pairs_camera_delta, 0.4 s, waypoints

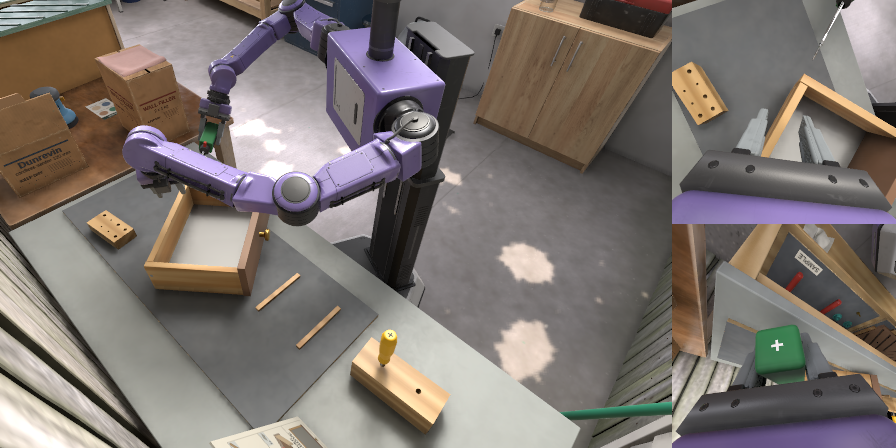R -419 -281 1319, -27 93 23, 95 22 21, 46. L -426 -89 1024, -14 33 93, 96 -18 21, 45. Base. Camera 1624, 4 -67 -74

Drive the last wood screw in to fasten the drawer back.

R: position x=+7 y=+7 z=+6 rotation rx=-2.4 ry=+2.9 rz=-1.2 grip=-10 | L: position x=+2 y=-2 z=+17 rotation rx=+0.0 ry=+10.8 rz=+12.7 | base forward=+0 left=+0 turn_left=+0.0
